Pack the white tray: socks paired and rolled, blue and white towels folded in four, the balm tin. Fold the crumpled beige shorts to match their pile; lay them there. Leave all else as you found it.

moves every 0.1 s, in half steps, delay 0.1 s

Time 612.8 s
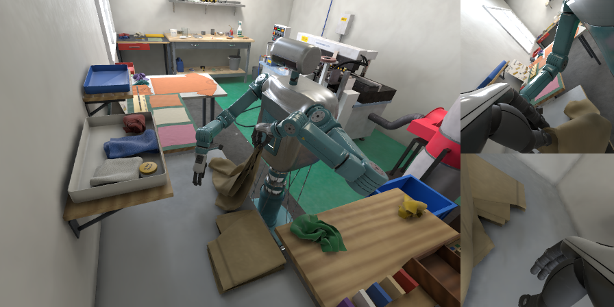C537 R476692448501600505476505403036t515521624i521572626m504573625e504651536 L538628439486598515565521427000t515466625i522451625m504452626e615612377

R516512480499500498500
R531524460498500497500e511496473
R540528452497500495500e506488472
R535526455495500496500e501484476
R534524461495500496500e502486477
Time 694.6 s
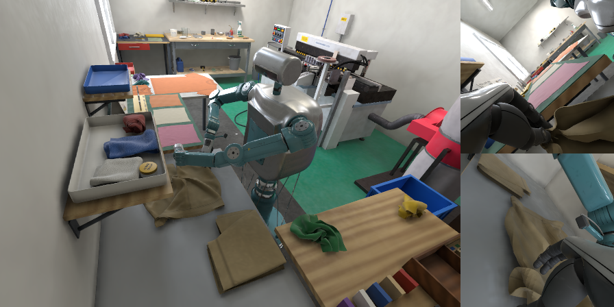C537 R479707501497599489471489405063t515508624i521586625m504586625e489648601 L438701505482588543533547418000t516462625i522449626m508450626e516649445

hold
R500500500
hold
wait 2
Rt500507500i500495500m500495500
hold
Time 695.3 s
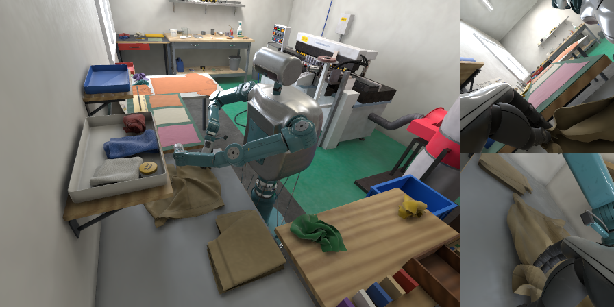C537 R479709501497599490470489405063t515508624i521586625m504586625e489649600 L438701505482588543533547418000t516462625i522449626m508450626e516649445

Rt500506500i500495500m500495500
Rt500504500i500495500m500495500
Rt500504500i500495500m500495500
Rt500504500i500495500m500495500
Rt500504500i500495500m500495500
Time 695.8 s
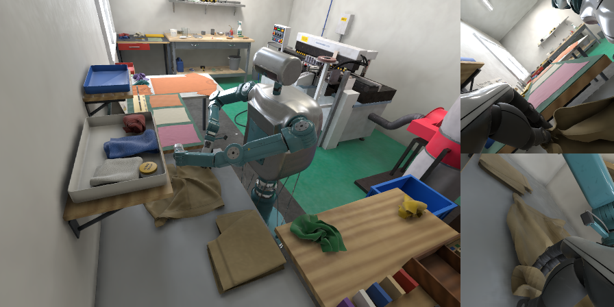C537 R479709501497599490470489405046t515516624i521578626m504577625e489649600 L438701505482588543533547418000t516462625i522449626m508450626e516649445

Ri500495500m500495500
Rt500503500i500495500m500495500
Rt500503500i500494500m500495500
Rt500503500i500494500m500495500
Rt500504500i500494500m500495500
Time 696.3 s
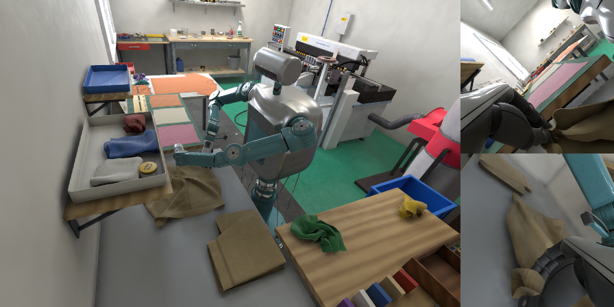C537 R479709501497599490470489405034t516521624i521570626m504570626e489649600 L438701505482588543533547418000t516462625i522449626m508450626e516649445

Ri500494500m500494500
Rt500504501i500494500m500494500
Rt500504500i500494499m500494499
Rt499505500i500493500m500494500
Rt499506500i500494500m500494500
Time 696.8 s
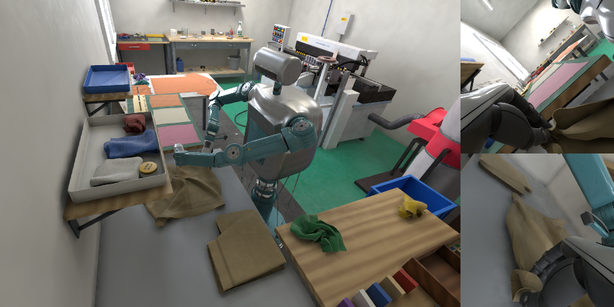C537 R479709501497599490470489405020t516526625i521561625m504562625e489649600 L438701505482588543533547418000t516462625i522449626m508450626e516649445

Ri500495500m500495500
Rt500505500i500493500m500494500
Rt500506500i500493500m500494500
Rt500506499i500492498m500494499
Rt500507500i500493498m500493499
